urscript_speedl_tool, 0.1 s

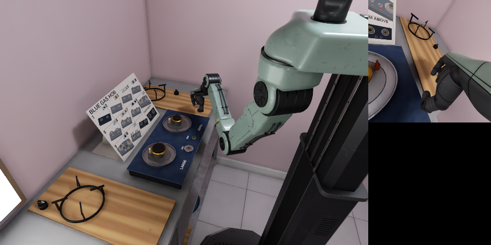R 81 774 1156, 0 100 -2, -34 2 94, 33, tips 21 20 133, 21 93 135, 8 52 89, -13 48 79. Base. Camera 865, 1 61 80, 100 -1 0

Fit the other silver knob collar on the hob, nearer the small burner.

speedl(in_tool([-0.108, 0.204, 0.002, -0.02, -0.02, 0.22]), a=5)
rq_move(181)
set_thumb([0.000, 0.000, 0.000])
set_index([0.000, 0.000, 0.000])
set_middle([0.000, 0.000, 0.000])
set_ring([0.000, 0.000, 0.000])
set_base([0.000, 0.000, 0.00])
